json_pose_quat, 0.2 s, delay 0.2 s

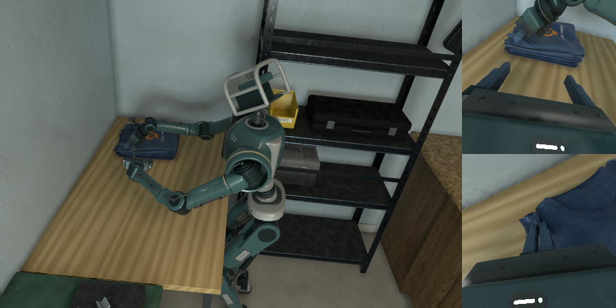R 694 -310 871, 65 -7 -75, -16 -99 -4, 5. L 577 -125 915, 16 -92 -36, -99 -15 -7, 108. Base. Camera 136 1404 2025, -1 -83 -55, -99 -5 9
{"right": {"position": [0.694, -0.310, 0.871], "rotation": [0.009, 0.933, -0.080, 0.352], "gripper": 0.005}, "left": {"position": [0.577, -0.125, 0.915], "rotation": [0.348, 0.612, -0.553, 0.446], "gripper": 0.108}, "base": [0.000, 0.000, 0.000]}

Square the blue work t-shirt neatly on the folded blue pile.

{"right": {"position": [0.703, -0.311, 0.871], "gripper": 0.007}}
